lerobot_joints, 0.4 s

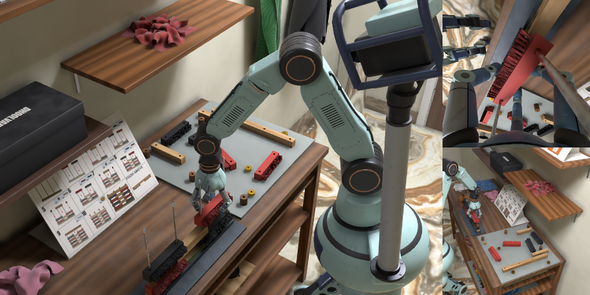R joints 0 18 119 1 36 28, 397 3 141, -2 1 -100, 88 -48 -2, 50, tips 0 -37 147, 26 18 146, -26 18 146. Torso joints 285. Base. Camera 220 1181 1289, 10 -78 -61, -99 -12 -1
{"j1.pos": -0.2, "j2.pos": 18.1, "j3.pos": 119.4, "j4.pos": 0.8, "j5.pos": 36.5, "j6.pos": 28.1, "grip.pos": 35, "thumb_x.pos": 0.0, "thumb_y.pos": -36.8, "thumb_z.pos": 146.7, "index_x.pos": 25.7, "index_y.pos": 17.9, "index_z.pos": 145.9, "middle_x.pos": -25.7, "middle_y.pos": 17.9, "middle_z.pos": 145.9, "t1.pos": 284.7, "forward.pos": 0.0, "left.pos": 0.0, "turn_left.pos": 0.0}

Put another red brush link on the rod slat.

{"j1.pos": -0.2, "j2.pos": 20.1, "j3.pos": 120.0, "j4.pos": 0.9, "j5.pos": 33.7, "j6.pos": 28.0, "grip.pos": 35, "thumb_x.pos": 0.0, "thumb_y.pos": -37.8, "thumb_z.pos": 146.7, "index_x.pos": 26.6, "index_y.pos": 18.9, "index_z.pos": 145.8, "middle_x.pos": -26.6, "middle_y.pos": 18.9, "middle_z.pos": 145.9, "t1.pos": 284.7, "forward.pos": 0.0, "left.pos": 0.0, "turn_left.pos": 0.0}
